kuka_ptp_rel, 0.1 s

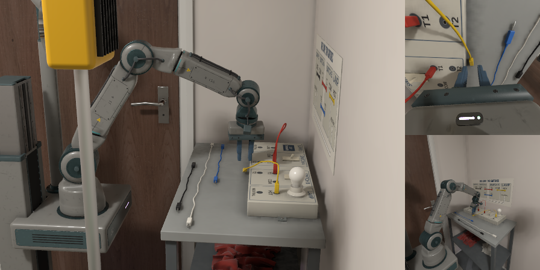R joints -11 25 -5 90 15 66 83, 577 111 926, -3 20 -98, -99 -13 0, 24. Torso joints 381. Base. Camera 595 -1491 1482, -9 95 -29, 100 10 0

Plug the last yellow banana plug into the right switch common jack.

PTP_REL {A1 0.57, A2 0.28, A3 0.02, A4 -0.80, A5 -0.59, A6 0.75, A7 -1.62}
